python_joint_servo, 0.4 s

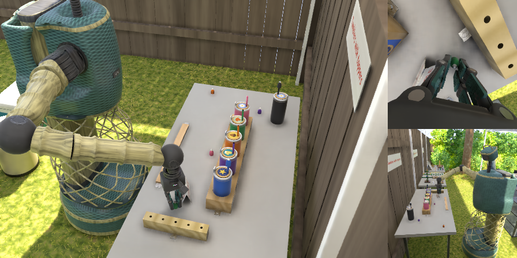R joints 116 68 47 107 94 69 -94, 675 -468 46, 1 0 -100, -78 -63 -1, 18. Torso joints 561. Base. Camera 1065 -1313 1147, -27 73 -63, 94 34 -1
arm.servo_j([2.019, 1.182, 0.827, 1.861, 1.636, 1.207, -1.646])
arm.gripper.move(0.018)
torso.move(0.561)
base.move(0.000, 0.000, 0.000)

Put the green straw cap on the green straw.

arm.servo_j([2.085, 1.110, 0.884, 1.876, 1.717, 1.297, -1.738])
arm.gripper.move(0.008)
torso.move(0.562)
